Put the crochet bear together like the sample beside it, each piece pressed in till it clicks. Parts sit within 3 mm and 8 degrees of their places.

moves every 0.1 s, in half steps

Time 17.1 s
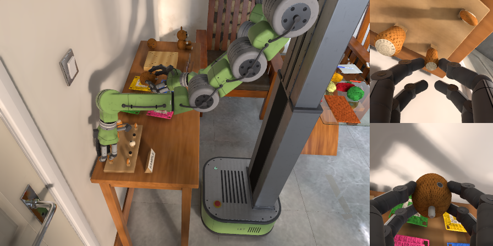C544 R464667491408522531521460589039t520474645i518529645m482527646r482473646e574628523 L426699409478597487549500413016t518516646i518484646m482492643r482509643e517630420

Ri503440456m503442455r503557456 Lt500457466i500555448m500547454r500453454
Ri503440456m503442455r503557456 L502492501t500458467i500554449m500543458r500457459
Ri503440456m503442455r503557456 L502482501t500461473i500552456m500540466r500460466
Ri503440456m503442455r503557456 L502464501t500467480i500548465m500535474r500465475
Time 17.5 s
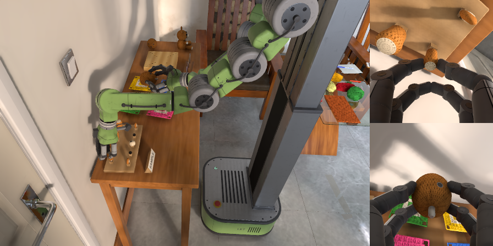C544 R464667491408522531521460589039t520474644i518529645m482527646r482473646e574628523 L426698409478597487549500413013t518513644i518484645m482496641r482505641e517630420

Ri503440456m503442455r503557456 L503448502t500472485i500542473m500529481r500471482
Ri503440456m503442455r503557456 L509434514t500477489i500535480m500522487r500478487
Ri503440456m503442455r503557456 L516424526500500503500t500475487i500538478m500525484r500475484
Ri503440456m503442454r503557455 L527424549t500470483i500543472m500531479r500470479
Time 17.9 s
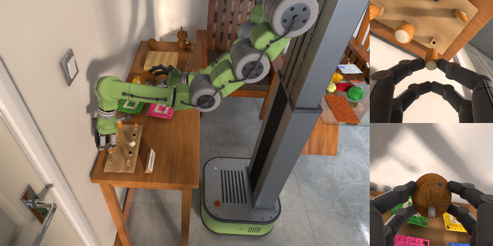C544 R464667491408522531521460589039t520474644i518529645m482527646r482473646e574628523 L427685412477596487549500413014t518514646i518485645m482495642r482505642e519631421

Ri503440456m503442454r503557455 L536432570502502504500t500465478i500547465m500535472r500465472
Ri503440456m503442454r503557455 L542440585502502504500t500462474i500551459m500539466r500461467
Ri503440456m503442454r503557455 L546444590502502504500t500459470i500554452m500542460r500458461
Ri503440456m503442454r503557455 L546444590502500504500t500458468i500555449m500544457r500457458
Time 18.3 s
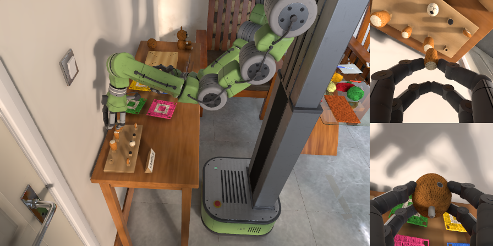C544 R464667492408522531521460589039t520474644i518529645m482527646r482473646e574628523 L435672427473596489548503412013t518513645i518485645m482496642r482504642e526633427

Ri503440456m503442454r503557455 L545446589501500506500
Ri503440456m503442454r503557455 L545446589501502506500
Rt497541478i503440456m503442454r503557455 L546446590502502504500
Ri503440456m503442454r503557455 L546446590502502504500
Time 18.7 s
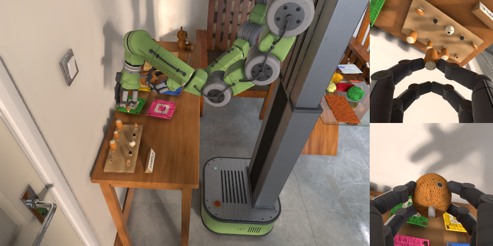C544 R464667492408522531521460589039t520474645i518529645m482527646r482473646e574628523 L444661445469594490547506412013t518513645i518485645m482496641r482504641e531634433

Ri503440456m503442454r503557455 L546446590502502504500
Ri503440456m503442454r503557455 L546446590502502504500
Ri503440456m503442454r503557455 L545446589504502505500
Ri503440456m503442454r503557455 L546446587504502505500
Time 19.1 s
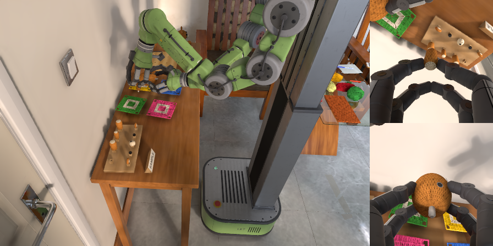C544 R464667492408522531521460589039t519474645i518529645m482527646r482474646e574628523 L453649464465593492545509411013t518513645i518485645m482496641r482504641e534631439

Ri503440456m503442454r503557455 L546446587501502506500
Ri503440456m503442454r503557455 L546446587501502506500
Ri503440456m503442454r503557455 L542452585502502504500t500460471i500554451m500542460r500458460
Ri503440456m503442454r503557455 L531476569502502504500t500465477i500550460m500538469r500462469
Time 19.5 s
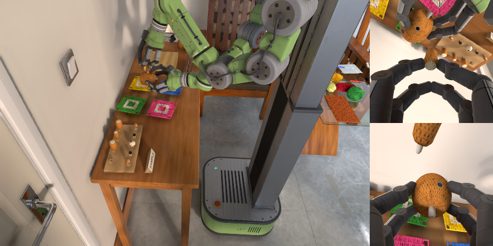C544 R465667492408522531521460589039t519474645i518529645m482527646r482474646e574628523 L462639482461592493544512411013t518513645i518485645m482496641r482504641e535626448

Ri503440456m503442454r503557455 L519504548t500470482i500545468m500532476r500468476
Ri503440456m503442454r503557455 L509520526502500501500t500475487i500539476m500526483r500474483
Ri503440456m503442454r503557455 L501520508t500480491i500532483m500519489r500481489
Ri504440456m503442454r504557455 L498512499
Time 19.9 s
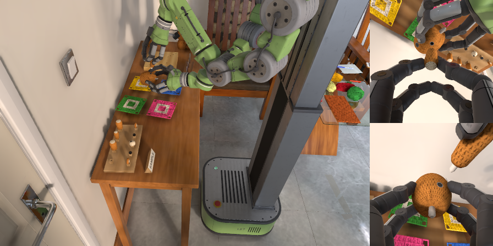C544 R464667492408522531521460589039t519474645i518529645m482527646r482474646e574628523 L464641489460591493544513411014t518514646i518485645m482495642r482505642e536628451

Ri504440456m503442454r504557455 Le509492491
Ri504440456m503442454r504557455
Ri504440456m503442454r504557455 L504498498
Ri504440456m504442454r504557455
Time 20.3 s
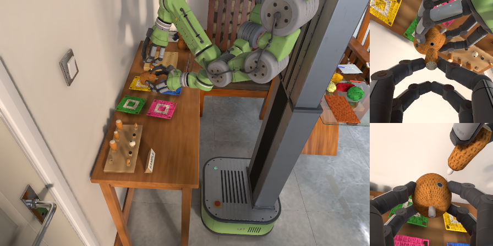C544 R465667492408522531521460589039t519474645i518529645m482527646r482474646e574628523 L464642489460591494543513411014t518515646i518485645m482495642r482505642e537627450

Ri504440456m504442454r504557455
Ri504440456m504442454r504557455
Ri504440456m504442454r504557455 L502500497
Ri504440456m504442454r504557455
Ri504440456m504442454r504557455 L502500497
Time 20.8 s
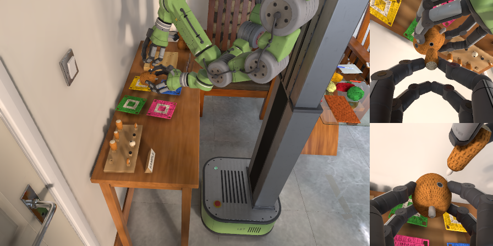C544 R464667492408522531521460589039t519474645i518529645m482527646r482474646e574628523 L464642489460591494543513411014t518515646i518485645m482495642r482505642e537627450

Ri504440456m504442454r504557455
Ri504440456m504442454r504557455
Rt498541479i504440456m504442454r504557455
Ri504440456m504442454r504557455 L501500498
Ri504440456m504442454r504557455 L501502498
Ri504440456m504442454r504557455 L501506498503500500500t501478489i499532483
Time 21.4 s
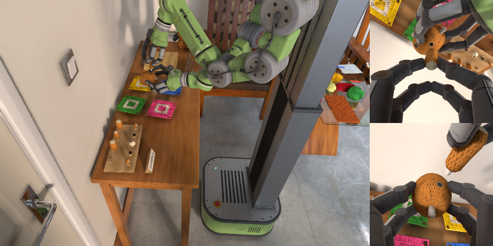C544 R464667492408522531521460589039t519474645i518529645m482527646r482473646e574628523 L464642489460591494543513411014t518515646i518485645m482495642r482505642e537628450

Rt498541478i504440456m504442454r504557455 L498510499504500498500
Ri504440456m504442454r504557455 L497516498504500498500
Ri504440456m504442454r504557455 L497518498
Ri504440456m504442454r504557455 L497520498503500500500
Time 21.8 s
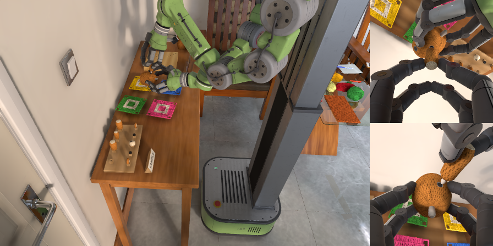C544 R464667492408522531521460589039t519474645i518529645m482527646r482473646e574628523 L463646489461592496544515411014t519515646i518485646m482495642r482505642e537629449

Ri504440456m504442454r504557455 L497520500
R503496500i504440456m504442454r504557455 L497520500
R502492497i504440456m504442454r504557455 L500520500
R501488496i504440456m504442454r504557455 L501518498
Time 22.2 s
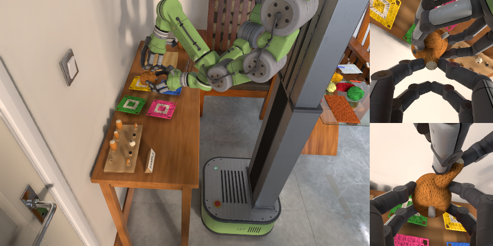C544 R465667492408523532521460589039t519474645i518529646m482526646r482474646e574628523 L462650489461592497544515411014t519514646i518485645m482495642r482505642e537631448

R499482492500498503500i504440456m504443454r504557455 L502522497500500497500t499473486i499537478m500526483r500475484
R500478490501498506500i504441456m504443455r504557455 L504524495t499469482i499542472m500531478r500469478
R501476488t499543475i500441457m500443457r500557457 L505524496t500466478i500547466m500535472r500465472
R499474487 L504524498t500462474i500550460m500539466r500461466
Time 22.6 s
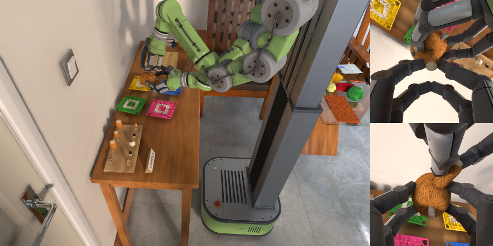C544 R465667492408523532521460589039t519474645i518528646m482526646r482473646e574628523 L462651489462593497544515412013t518514645i518485645m482495642r482505642e537631448

L504522498t500459470i500553454m500542460r500458461
Lt500458468i500554451m500544457r500457458
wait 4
R500476490 L506516499
R499480492 L506510499
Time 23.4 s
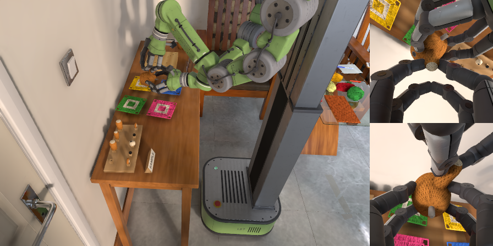C544 R465667492408523532521460589038t520474645i518528646m482526646r482473646e574628523 L462651489462593497544515412012t518514644i518486644m482496642r482504642e537631448

R500486493 L506502499
R502492497502500501500 L506492499498500503500
R501496498500500500500 L506488499
R503502500 L504488501
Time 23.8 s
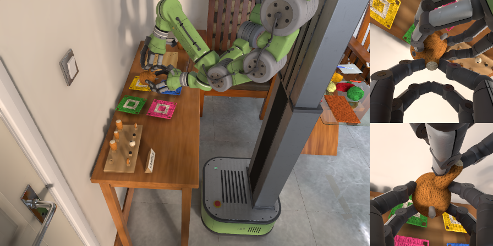C544 R464666491408522532521460589039t520474644i518529645m482526646r482474646e574628523 L462649489462592496544515412012t518514644i518486644m482496642r482504642e537631448

L504490501
R502504501501500498500
hold
hold
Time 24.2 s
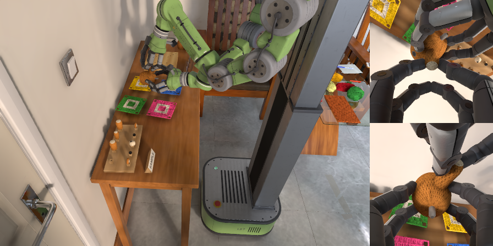C544 R464666491408522532521461589038t520474644i518529646m482526646r482474646e574628523 L462649489461592496544515412012t518514644i518486644m482496642r482504642e537631448

L503494500t500476487i500534481m500527482r500473482
L503496500t500499500i500501500m500501500r500499500
L503498500t500501500i500499500m500499500r500501500
Lt500501500
L504492498t500501499i500499499m500499499r500501499
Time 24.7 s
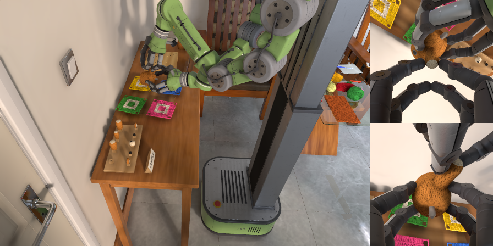C544 R464667492408522532521460589038t520474644i518529646m482526646r482474646e574628523 L462649489461592496544515411018t519517645i518484645m482493643r482507642e537631448

L505484496t500502499i500499499
L503472490t500508500i500492500m500487502r500512502
L496468478500500497500t500508501i500492501m500485503r500515503
L478494455498500496500t500505502i500493502m500486504r500514504
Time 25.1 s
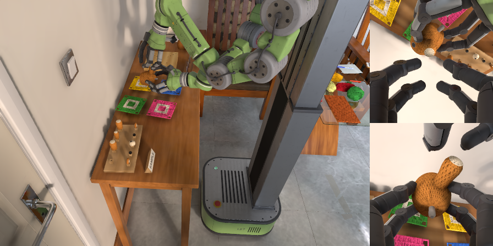C544 R464667492408522532521460589038t520474644i518528646m482526646r482474646e574628523 L462644486462592496544515411031t519524645i518477645m482482645r482518644e536629448

L458528435497498493500m500491502r500509502
L446550424496498492500m500495501r500505501
L443552422496498492500
L444554423496498495500t500501500
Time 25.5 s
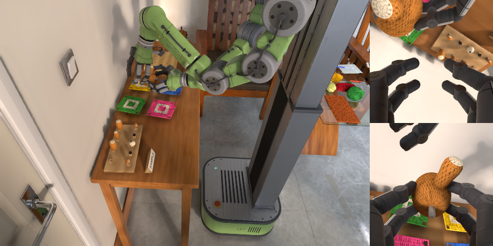C544 R464667492408522532521460589038t520474644i518528646m482526646r482474646e574628523 L450654470468594493546509412034t519525646i518475646m482475646r482525646e531630443

L446552424496498495500
L446550424496498495500
L446550424497498493500
L446552424497498493500
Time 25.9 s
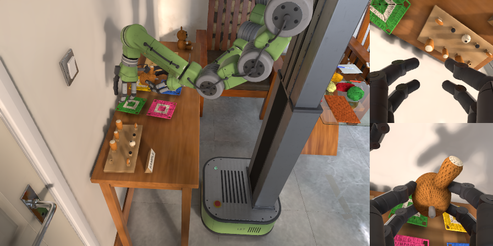C544 R464667492408522531521460589038t520474644i518528646m482526646r482474646e574628523 L438665455473596491548505412035t519526646i518475646m482475646r482525646e525631438

L445554426496498495500
L447556430496498495500
L452556436496498495500
L468556455
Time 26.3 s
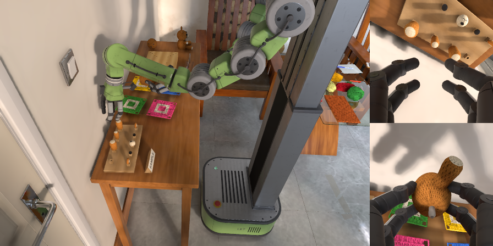C544 R464667492408522532521460589038t520474644i518528646m482526646r482474646e574628523 L428676442477597488549501413035t519526646i518475646m482475646r482525646e517628433

L486554475497500500500
L497542490
L501524498
L503512502
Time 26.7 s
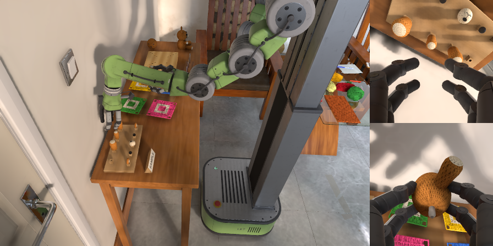C544 R464667492408522532521460589038t520474644i518528646m482526646r482474646e574628523 L426685439478597487549500413035t519526646i518475646m482475646r482525646e516628432

hold
hold
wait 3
L502496501
hold
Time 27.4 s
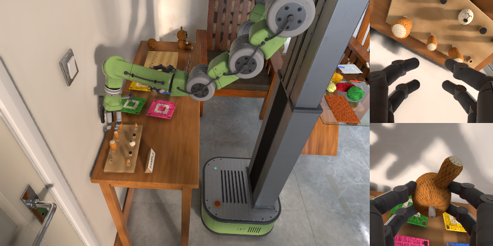C544 R464667492408522532521460589038t520474644i518528646m482526646r482474646e574628523 L426685439477597487549500413035t519526646i518475646m482475646r482525646e516628432

hold
hold
L503508500t500499500i500501500m500501500
L503518500t500488496i500517495m500517495r500484495
L504534501t500498500i500501500m500501500r500499500
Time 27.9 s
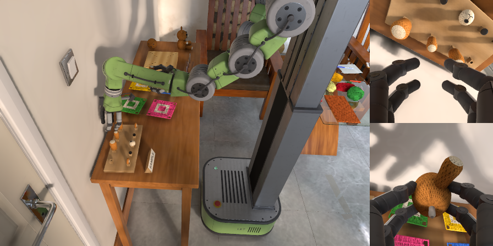C544 R464667492408522532521460589038t520474644i518528646m482526646r482474646e574628523 L426687439477597487549500413028t519523646i518479646m482479645r482522645e516628432

L503544500t500490497i500514496m500514496r500486496
L503548500t500504502i500493503m500493503r500506503
L502540501i500494502m500494502
L503530500
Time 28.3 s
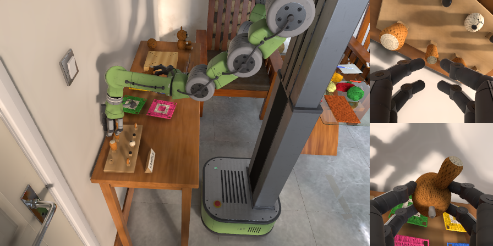C544 R464667492408522532521460589038t520474644i518528646m482526646r482474646e574628523 L426697439478597487549500413025t519521646i518480646m482481646r482519646e516629432

L503518500
Li500499500m500499500
hold
hold
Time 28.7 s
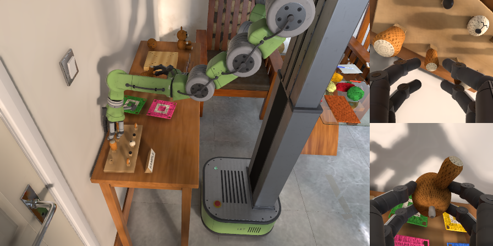C544 R464667492408522532521460589038t520474644i518528646m482526646r482474646e574628523 L426699439477597487549500413030t519523646i518477647m482477646r482523647e516629432

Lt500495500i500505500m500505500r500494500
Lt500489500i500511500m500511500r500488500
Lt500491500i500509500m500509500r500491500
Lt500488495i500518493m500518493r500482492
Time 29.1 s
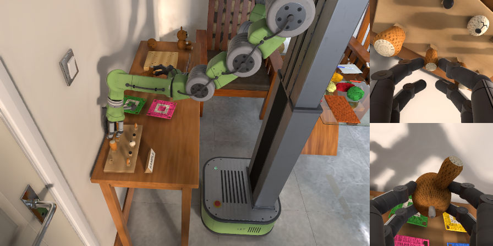C544 R464667492408522532521460589038t520474644i518528646m482526646r482474646e574628523 L426699439477597487549500413017t519516647i518483647m482486646r482513647e516629432

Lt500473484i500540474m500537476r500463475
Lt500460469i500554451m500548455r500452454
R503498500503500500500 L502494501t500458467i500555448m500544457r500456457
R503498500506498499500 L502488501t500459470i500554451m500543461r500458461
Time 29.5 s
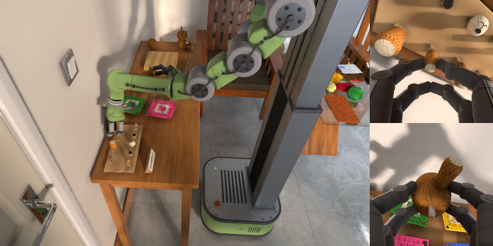C544 R464667492408522532521459589038t520474644i518528646m482526646r482474646e574628523 L426698439477597487549500413000t519504641i518495641m482495641r482504641e516629432

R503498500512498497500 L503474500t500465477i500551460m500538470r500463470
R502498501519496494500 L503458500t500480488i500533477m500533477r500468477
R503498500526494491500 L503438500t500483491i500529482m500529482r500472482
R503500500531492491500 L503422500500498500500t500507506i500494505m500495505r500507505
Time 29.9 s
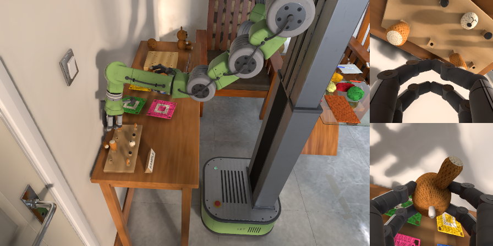C544 R464667492408522532515445582038t520474644i518528646m482526646r482474646e574627523 L426689439477596487549500413000t519505642i518496642m482495642r482504642e517629432

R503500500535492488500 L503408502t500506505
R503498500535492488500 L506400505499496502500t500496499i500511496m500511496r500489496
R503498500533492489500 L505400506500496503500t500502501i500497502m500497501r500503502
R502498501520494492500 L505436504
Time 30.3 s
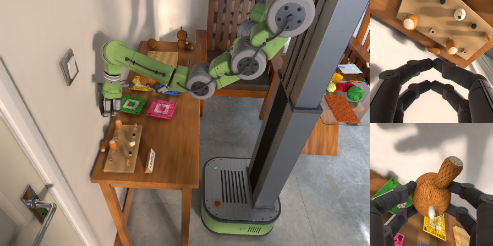C544 R465667491408522532505426567038t520474644i518528646m482526646r482474646e574626523 L427669440475596487551502414000t519509645i518494645m482492645r482507645e517627433

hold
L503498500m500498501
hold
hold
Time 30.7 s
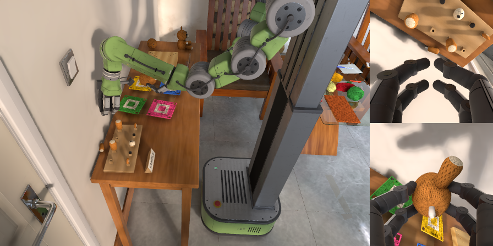C544 R464667492408522531504425566038t520474644i518528646m482526646r482474646e574626523 L427668440476596487551501414005t519511646i518490647m482489646r482510647e516626433

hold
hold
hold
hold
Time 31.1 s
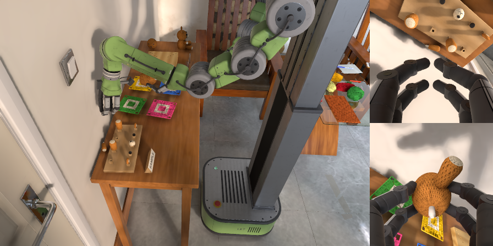C544 R464667492408522531505426567038t520474644i518528646m482526646r482474646e574626523 L427668440476596487551501414005t519511646i518490647m482489647r482510647e516626433

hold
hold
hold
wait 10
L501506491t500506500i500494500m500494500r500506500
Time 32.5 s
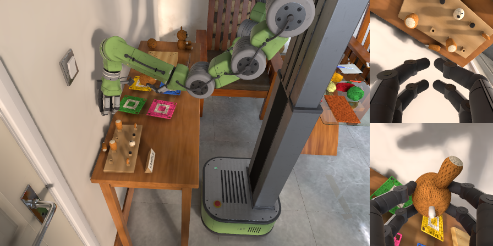C544 R464667492408522531505426567038t520474644i518528646m482526646r482474646e574626523 L427668440476596487551501414005t519511646i518490647m482489647r482510647e516626433

L501516481t500511500i500488500m500489500r500512500
L501532464500502500500t500515500i500484500m500484500r500516500
L501546451m500488500
L499554443500502497500
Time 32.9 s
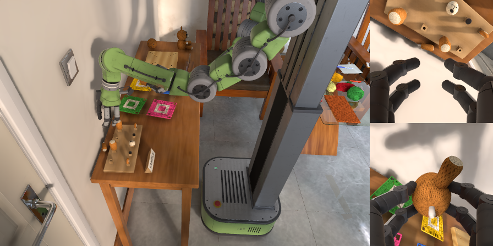C544 R464667492408523531505426567038t520474644i518528646m482526646r482474646e574626523 L427675433476596487550501414034t519525646i518476647m482475647r482525647e517628430

L500550446500502497500
L500536458
L501522474500502500500
L501510488
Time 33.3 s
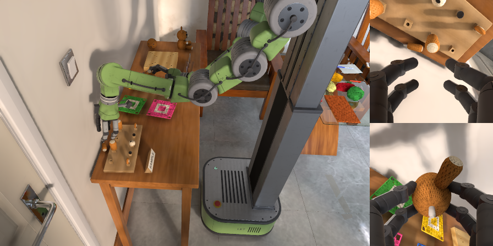C544 R464667491408523531505426567038t520474644i518528646m482526646r482474646e574626523 L426684424478597487549500413038t519527646i518473647m482473647r482527647e517629426

hold
hold
hold
L502506501
L502518501
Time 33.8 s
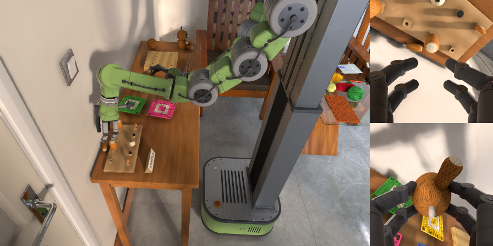C544 R464667492408522531505426567038t520474644i518528646m482526646r482474646e574626523 L426684424478597487549500413038t519527646i518473647m482473647r482527647e517629426

L500534500
L500544500
L503546500
L503540500
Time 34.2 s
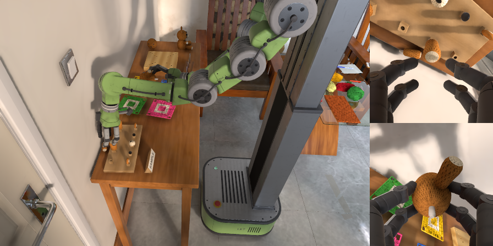C544 R464667492408523531505426567038t520474644i518528646m482526646r482474646e574626523 L426693424478597487549500413038t519527646i518473647m482473647r482527647e517629426

L503528500
L502518501
hold
L503502500
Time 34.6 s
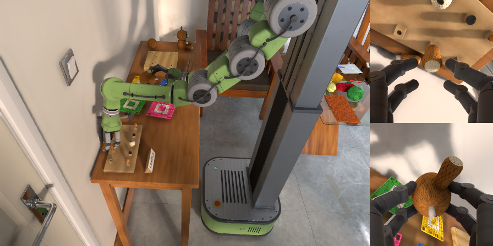C544 R464667492408522531505426567038t520474644i518528646m482526646r482474646e574626523 L426698424478597487549500413038t519527646i518473647m482473647r482527647e517630426

hold
hold
Lt500498500i500503500m500503500r500497500
Lt500492500i500509500m500508500r500491500
Lt500489500i500513500m500512500r500488500
